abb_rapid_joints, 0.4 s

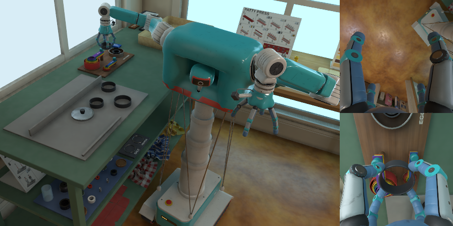R joints -61 49 73 88 77 -102 -110, -68 -745 140, 0 0 -100, 58 82 0, 58, tips 0 -35 123, 36 0 123, 0 36 123, -35 0 123. L joints 88 80 -53 97 -72 113 -47, 422 370 367, 1 0 -100, 1 -100 0, 126, tips 0 73 123, 73 0 123, 0 -73 123, -73 0 123. Torso joints 474. Base. Camera 1299 575 987, -70 -42 -58, -56 83 7
T_ROB_R: MoveAbsJ [-61.0,49.1,73.0,88.3,76.5,-102.2,-109.5], vmax, fine, tool0;
T_ROB_R: g_MoveTo 58.1;
T_ROB_R: Set_thumb [0.0,-35.2,123.2];
T_ROB_R: Set_index [36.4,0.0,123.3];
T_ROB_R: Set_middle [0.0,36.3,123.1];
T_ROB_R: Set_ring [-35.3,0.0,122.9];
T_ROB_L: MoveAbsJ [88.4,79.7,-53.5,97.2,-71.7,113.0,-46.7], vmax, fine, tool0;
T_ROB_L: g_MoveTo 126.1;
T_ROB_L: Set_thumb [0.0,72.7,123.1];
T_ROB_L: Set_index [72.8,0.0,123.1];
T_ROB_L: Set_middle [0.0,-72.8,123.1];
T_ROB_L: Set_ring [-72.8,0.0,123.1];
Set_torso [474.4];
Set_base [0.0,0.0,0.0];

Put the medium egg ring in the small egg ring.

T_ROB_R: MoveAbsJ [-62.2,46.6,76.6,73.2,72.6,-100.0,-127.8], vmax, fine, tool0;
T_ROB_R: g_MoveTo 43.7;
T_ROB_R: Set_thumb [0.0,-25.3,120.7];
T_ROB_R: Set_index [22.1,0.0,119.7];
T_ROB_R: Set_middle [0.0,21.4,119.4];
T_ROB_R: Set_ring [-21.7,0.0,119.5];
T_ROB_L: MoveAbsJ [88.3,79.7,-53.5,97.3,-71.8,112.9,-46.6], vmax, fine, tool0;
Set_base [-0.1,-0.1,0.0];
